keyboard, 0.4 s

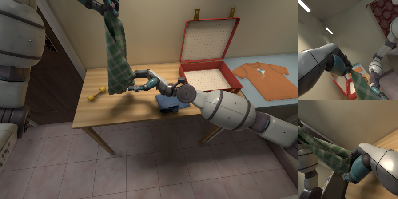R -83 410 391, -97 3 -26, -26 1 97, 40, tips 22 28 153, 30 88 155, 6 88 155. L -113 144 433, 66 74 -8, -75 66 -3, 0, tips 21 -53 153, 32 -64 155, 5 -59 153. Base. Head -6 54. Camera 600, 0 81 59, 100 0 0

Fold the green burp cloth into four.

R> d5 r14 s1
